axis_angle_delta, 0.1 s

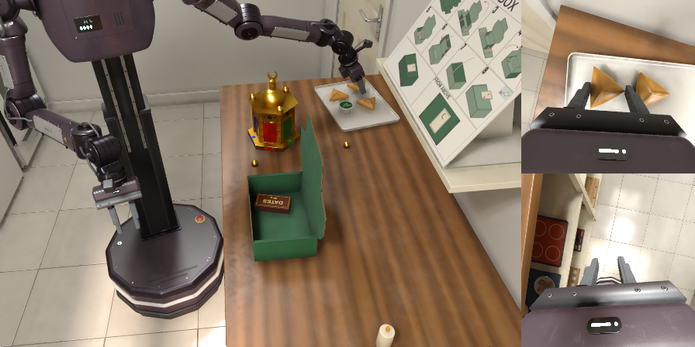R 501 -72 942, 40 0 -92, 0 -100 0, 35. L 83 858 897, 4 41 -91, 100 -9 0, 64. Base. Camera 1338 6 1796, -70 24 -67, 36 93 -4

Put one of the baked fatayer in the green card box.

right position: -0.1 -0.1 0.0; rotation: 0.96 -0.29 0.04 0.1
left position: 1.9 -1.4 4.0; rotation: 0.58 0.10 -0.81 2.5; gripper: 6.0
base: 0.0 0.0 0.0
